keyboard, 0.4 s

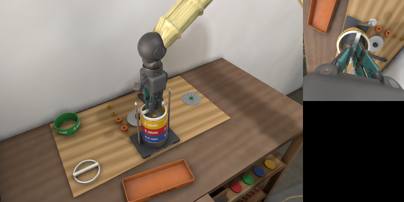R -7 547 608, 0 100 0, -55 0 83, 9. Base. Camera 748, -2 65 76, 100 3 0

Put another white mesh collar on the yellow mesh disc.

> f3 x9
